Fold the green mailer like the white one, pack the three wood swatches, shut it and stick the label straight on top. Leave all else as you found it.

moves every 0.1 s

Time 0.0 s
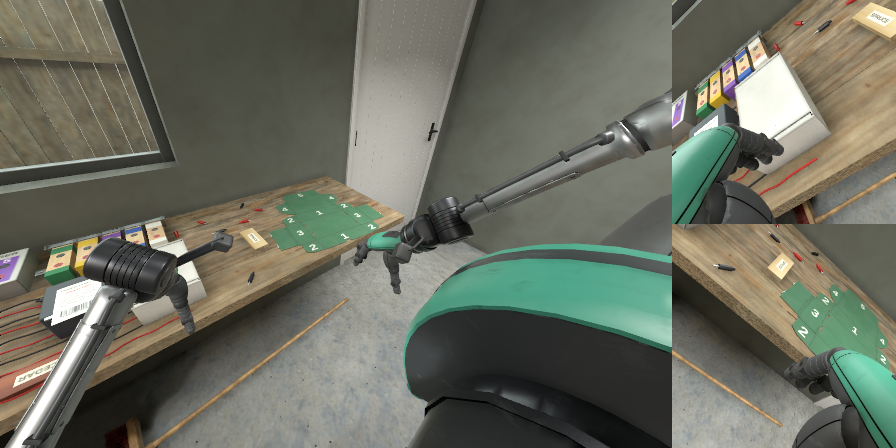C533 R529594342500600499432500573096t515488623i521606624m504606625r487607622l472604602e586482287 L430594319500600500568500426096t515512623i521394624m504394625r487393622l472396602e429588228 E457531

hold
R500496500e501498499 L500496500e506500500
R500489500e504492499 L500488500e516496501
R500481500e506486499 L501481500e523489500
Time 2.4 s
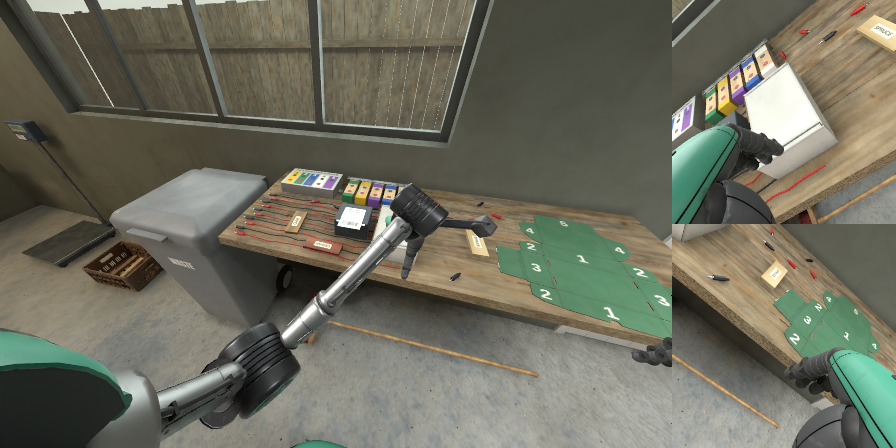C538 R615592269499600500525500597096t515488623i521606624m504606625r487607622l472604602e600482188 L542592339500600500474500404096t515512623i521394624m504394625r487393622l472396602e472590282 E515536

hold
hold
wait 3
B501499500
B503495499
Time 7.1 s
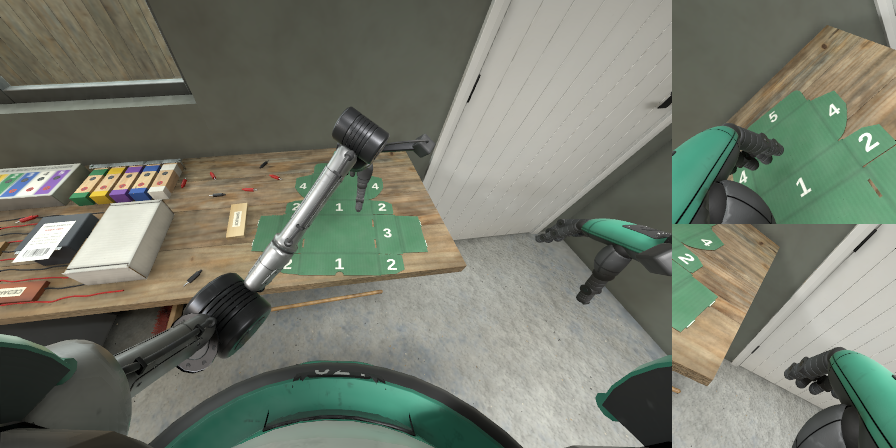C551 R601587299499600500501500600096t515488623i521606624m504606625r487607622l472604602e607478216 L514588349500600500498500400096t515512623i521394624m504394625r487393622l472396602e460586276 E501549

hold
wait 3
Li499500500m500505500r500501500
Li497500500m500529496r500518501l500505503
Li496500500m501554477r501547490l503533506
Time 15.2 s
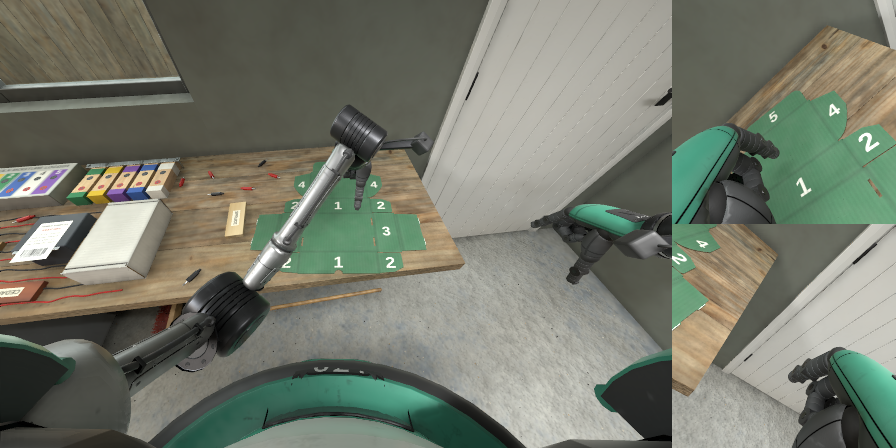C552 R604589309504600504494497600072t515488623i516605624m506544575r490540566l479539560e614486218 L513588350500600500498500400072t515512623i515395624m506457574r490460566l478461560e459586276 E501550

R505505530503494496500e523535507
R503507533503494496500e524540510
R501508535502494496500e523544514
R499509537502493497500e521548516
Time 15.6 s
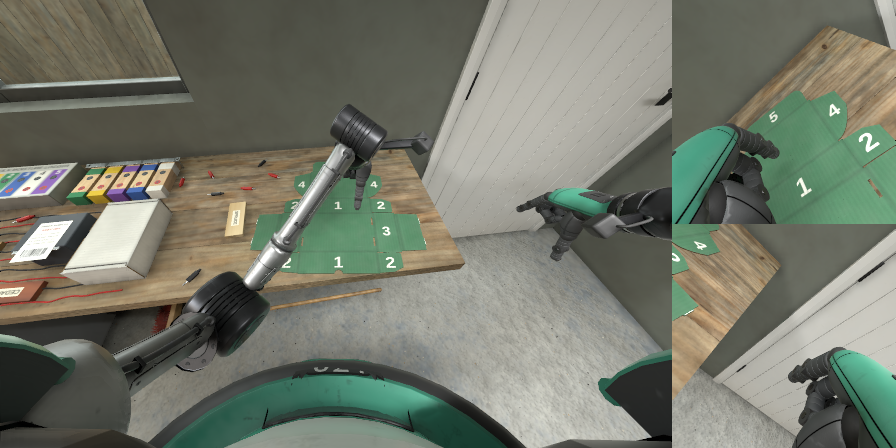C552 R605592322509599507485494599072t515488623i516605624m506544575r490540566l479539560e624501223 L513588350500600500498500400072t515512623i515395624m506457574r490460566l478461560e460586276 E501550

R494509538501491498500e518551519
R489510538501490498500e513552524
R483510538500489498500
R477511538499488499500
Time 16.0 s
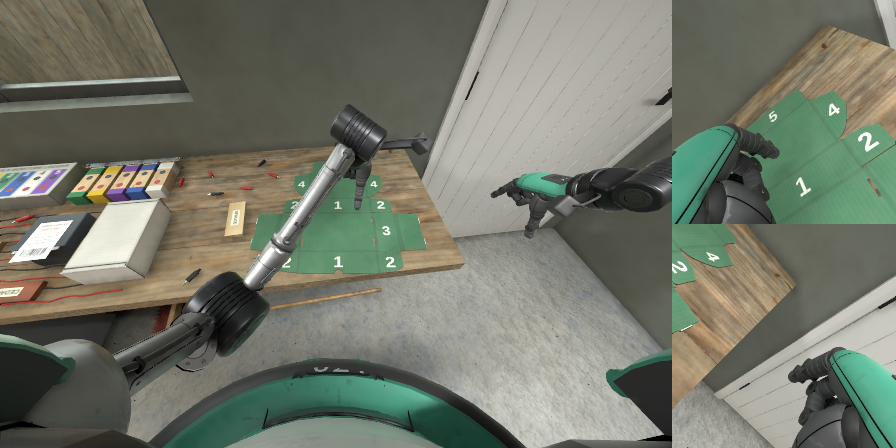C552 R599596338509599509471494595072t515488623i516605624m506544575r490540566l479539560e629522232 L513588349500600500499500400072t515512623i515395624m506457574r490460566l478461560e459586276 E501550

R472509537499487501500
R467508534499485502500
R462506531499484502500e489541536
R458504528499483503500e485536537
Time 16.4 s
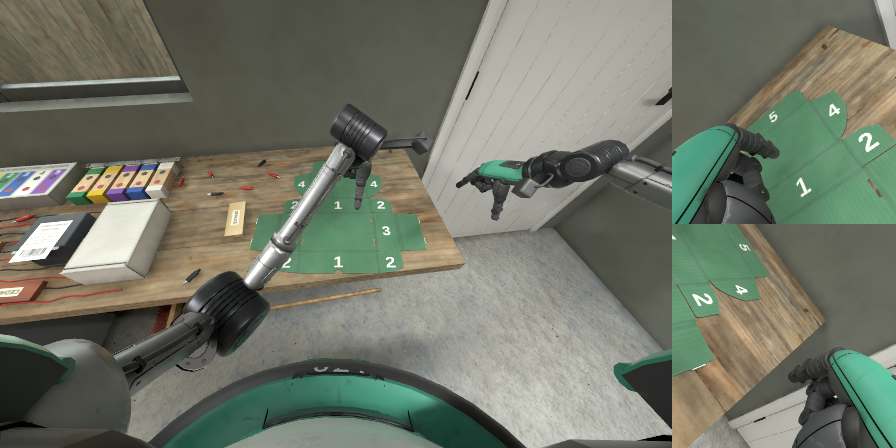C552 R585600351505600508451496587072t515488623i516605624m506544575r490540566l479539560e627541247 L513587349500600500499500400072t515512623i515395624m506457574r490460566l478461560e459586276 E501550

R455502525499482503500e481533537
R455501522499482504500e479530534
R455498519500483504500e478525532
R458498514500484504500e478521528
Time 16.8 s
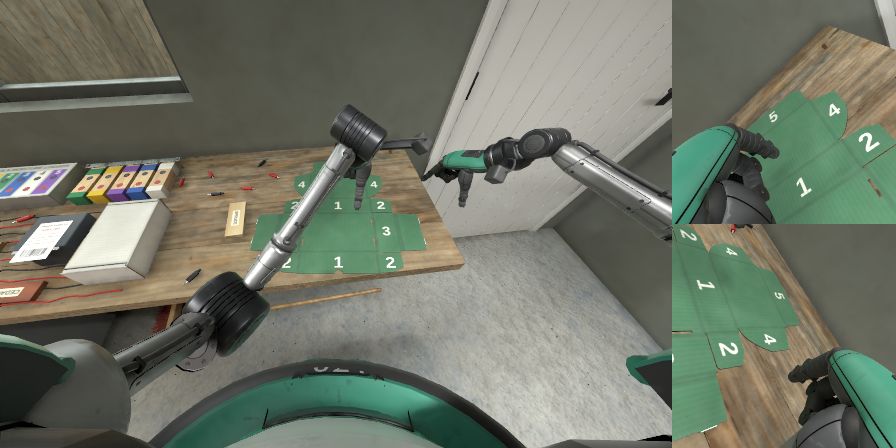C552 R566600360498600507431494572072t515488623i516605624m506544575r490540566l479539560e619554261 L513588350500600500499500400072t515512623i515395624m506457574r490460566l478461560e460586276 E501550

R461496511500485503500e479517524
R466496508500487503500e481513520
R472496506501490503500e485510516
R479497504501492503500
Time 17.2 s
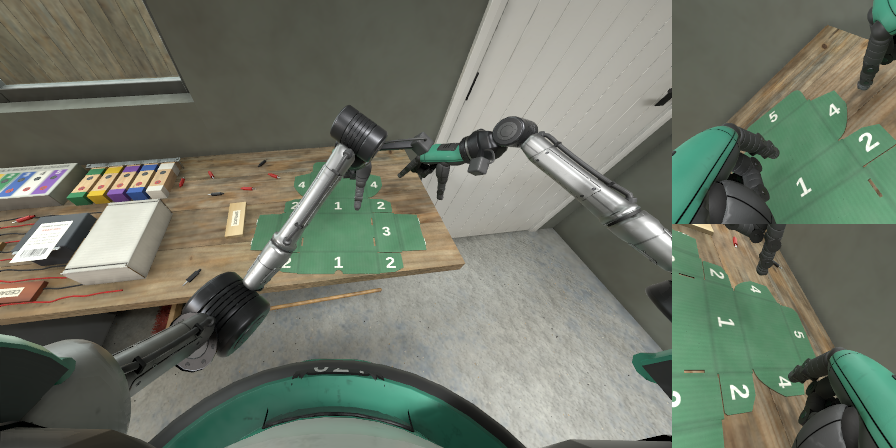C552 R554599362493600506421491561072t515488623i516605624m506544575r490540566l479539560e611559270 L513588350500600500499500400072t515512623i515395624m506457574r490460566l478461560e460586276 E501550

R486497502501495502500
R493498501500497501500
hold
hold
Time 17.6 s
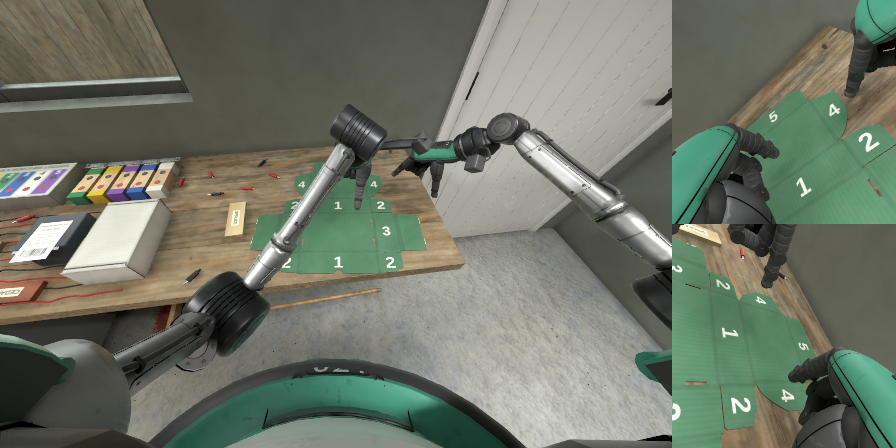C552 R550598363491599506418489556072t515488623i516605624m506544575r490540566l479539560e609560272 L513588350500600500498500400072t515512623i515395624m506457574r490460566l478461560e460586276 E501550

hold
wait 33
R496504502t500505501i500496501 L496502501500505500500t500495502i500510502e488500503
R492509504t500510501i500490501 L491505502500510501500t500490502e475499506
R488515506t500512501i500489501 L486508504501515501500t500489501i500509501e463498509
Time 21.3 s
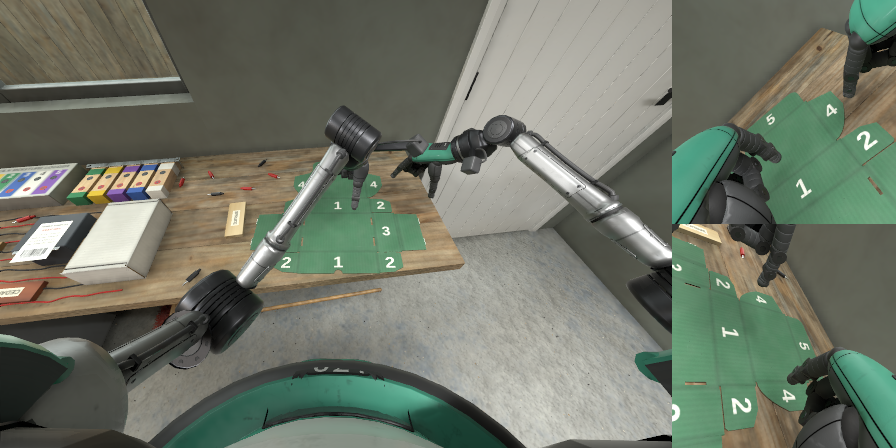C551 R549600364491599506418489556064t515493624i516600625m506544575r490540566l479539560e607561273 L512589350500600500492500400063t515508624i515402625m506457574r490460566l478461560e455586278 E501550

R485518508t500511500i499487497 L484509505501518501500t500495500i500505500e457496510
R485521509500501499500t500511494i499487489 L482510505500520501500t500497500i500504500e454493510
R485520509t500512487i500487484 L482510505500521501500t499500500i500501500e459492505
R487521508t501513490i500494497 L483510505500521500500t500492501i500508501m500500499r500500499l501500499e467495499
